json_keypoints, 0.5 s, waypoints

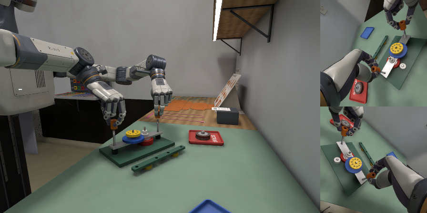R 512 -74 951, 0 0 -100, 99 -10 0, 13, tips 15 32 125, 24 62 125, 6 58 126, -10 43 56, -22 42 51. L 628 87 952, 0 0 -100, -41 91 0, 13, tips 16 -31 125, 24 -59 125, 6 -59 125, -10 -42 56, -22 -42 51. Base. Camera 781 -603 1121, -20 96 -20, 98 20 0
{"right": {"points": [512.4, -73.7, 1071.3, 495.8, -71.8, 951.3, 528.9, -75.3, 951.3], "thumb": [15.0, 31.8, 124.5], "index": [23.7, 61.9, 125.4], "middle": [5.7, 58.4, 125.6], "ring": [-10.5, 43.1, 55.8], "little": [-21.8, 41.5, 51.2]}, "left": {"points": [628.0, 87.6, 1071.5, 621.6, 102.3, 951.5, 635.0, 72.6, 951.6], "thumb": [15.6, -31.3, 124.6], "index": [24.0, -58.8, 125.3], "middle": [5.8, -59.1, 125.4], "ring": [-10.3, -42.1, 56.0], "little": [-21.8, -41.8, 50.6]}, "base": [0.0, 0.0, 0.000]}

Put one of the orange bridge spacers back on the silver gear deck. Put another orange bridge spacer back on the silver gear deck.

{"right": {"points": [511.0, -75.5, 1059.2, 500.9, -74.3, 939.2, 521.2, -76.4, 939.2], "thumb": [16.0, 42.6, 121.7], "index": [22.8, 56.7, 123.8], "middle": [5.5, 52.6, 123.5], "ring": [-10.7, 43.5, 55.4], "little": [-21.1, 40.7, 52.0]}, "left": {"points": [624.9, 85.2, 1059.5, 623.8, 97.3, 939.7, 632.0, 79.1, 939.5], "thumb": [16.6, -46.4, 120.3], "index": [22.6, -52.3, 123.0], "middle": [5.5, -50.7, 122.3], "ring": [-10.6, -42.1, 56.5], "little": [-21.1, -41.0, 51.1]}}
